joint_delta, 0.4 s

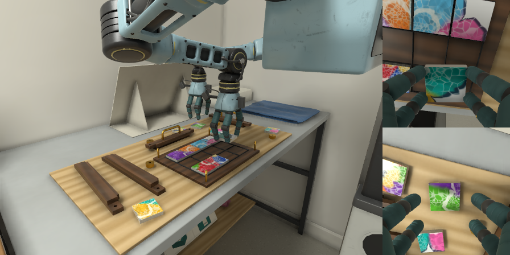R joints 60 34 -74 78 -114 83 -62, 528 -185 67, 0 0 -100, 25 -97 0, 58, tips 19 -37 131, 19 37 131, -19 37 131, -19 -37 131. L joints 72 6 -104 105 -112 80 20, 296 -57 72, 0 1 -100, 13 -99 0, 44, tips 19 30 130, 19 -31 131, -19 -31 131, -19 30 131. Torso joints 759. Base. Camera -76 490 332, 65 -68 -34, -72 -69 -1

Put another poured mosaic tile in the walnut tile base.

R500499499501498499501501t500500500i500500500m500500500r500500500 L473440469461478479461485t500489497i500520495m500519495r500482495 B500500500
